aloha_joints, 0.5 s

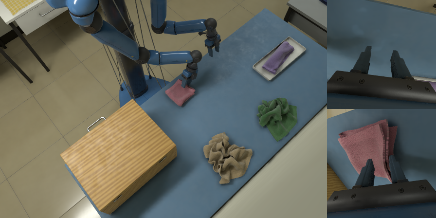R joints -56 27 57 -16 -101 53, 383 119 872, 6 -40 -92, -1 92 -40, 36. L joints 42 -12 117 10 -93 -40, 342 401 916, 26 0 -97, -1 100 0, 46. Torso joints 787. Base. Camera 1066 -493 2425, -37 23 -90, 63 77 -7
[0.733, -0.216, 2.039, 0.170, -1.624, -0.695, 0.49, -0.971, 0.476, 0.995, -0.284, -1.769, 0.930, 0.38, 0.787, 0.000, 0.000, 0.000]

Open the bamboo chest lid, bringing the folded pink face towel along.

[0.732, -0.217, 2.040, 0.170, -1.624, -0.695, 0.49, -0.955, 0.328, 1.384, -0.166, -1.738, 0.912, 0.43, 0.787, 0.000, 0.000, 0.000]
